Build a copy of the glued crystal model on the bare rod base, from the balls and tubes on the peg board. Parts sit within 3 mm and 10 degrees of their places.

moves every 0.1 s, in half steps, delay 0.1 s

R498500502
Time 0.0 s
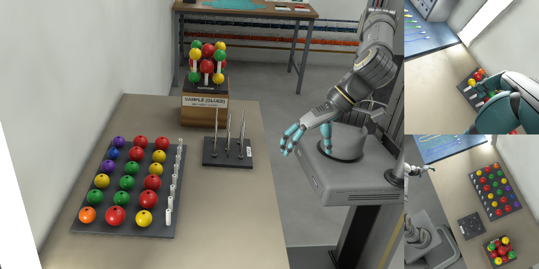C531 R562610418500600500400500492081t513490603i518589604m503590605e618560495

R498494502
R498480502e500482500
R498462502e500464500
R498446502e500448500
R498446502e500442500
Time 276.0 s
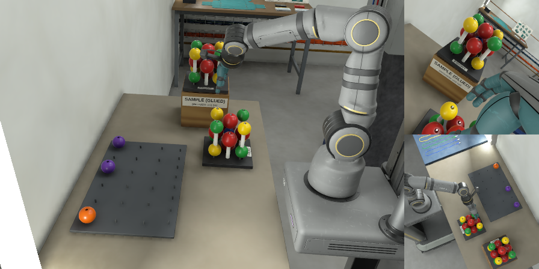C531 R518616514483599502514500599048t513509605i518569605m503570605e592550450

done
